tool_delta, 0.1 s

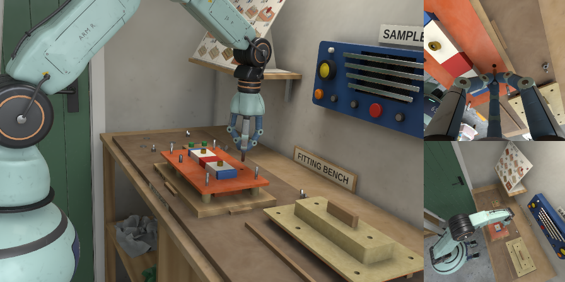R 106 330 1068, 0 100 0, 82 0 -57, 5, tips 0 -10 146, 9 5 146, -9 6 146. Base. Camera 475, 2 29 96, 100 -6 0

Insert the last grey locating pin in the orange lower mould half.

R501500502500500500495t500509495i488493493m512493493 B500500500
